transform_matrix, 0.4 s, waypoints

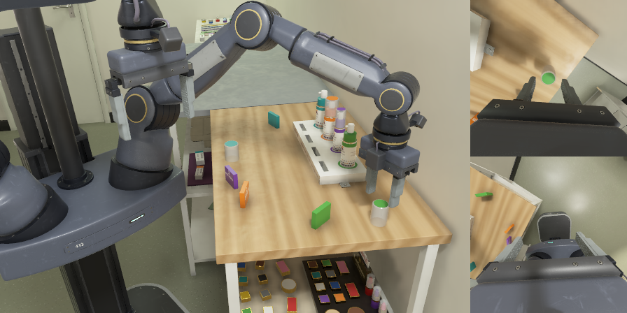R 373 56 309, 0 0 -100, 0 -100 0, 110. L 572 444 75, 0 0 -100, 98 -19 0, 52. Base. Camera 925 -224 564, -69 54 -48, 64 76 -5
right matrix: 1.000 0.000 -0.002 0.373 0.000 -1.000 -0.002 0.056 -0.002 0.002 -1.000 0.309; gripper: 0.110
left matrix: 0.187 0.982 0.002 0.572 0.982 -0.187 -0.002 0.444 -0.002 0.002 -1.000 0.075; gripper: 0.052
base: 0.000 0.000 0.000

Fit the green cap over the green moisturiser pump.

right matrix: 1.000 0.000 -0.001 0.373 0.000 -1.000 -0.001 0.056 -0.001 0.001 -1.000 0.309
left matrix: 0.187 0.982 0.002 0.571 0.982 -0.187 -0.002 0.445 -0.002 0.003 -1.000 0.045
